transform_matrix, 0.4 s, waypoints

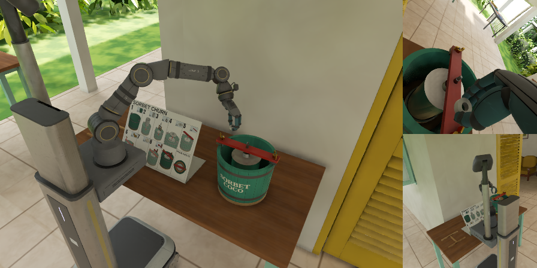R 376 -425 1021, 0 1 -100, -51 -86 -1, 20, tips 13 21 104, 18 54 106, 3 53 105. Base. Camera -539 -833 1700, 69 43 -59, 53 -85 1
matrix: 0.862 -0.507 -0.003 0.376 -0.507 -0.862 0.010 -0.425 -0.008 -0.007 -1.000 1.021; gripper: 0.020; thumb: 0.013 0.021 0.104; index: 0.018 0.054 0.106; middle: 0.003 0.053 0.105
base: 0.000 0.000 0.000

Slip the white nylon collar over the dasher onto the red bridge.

matrix: 0.872 -0.489 -0.001 0.356 -0.489 -0.872 -0.001 -0.508 0.000 0.001 -1.000 1.002; gripper: 0.005; thumb: 0.014 0.035 0.101; index: 0.017 0.043 0.103; middle: 0.004 0.048 0.104
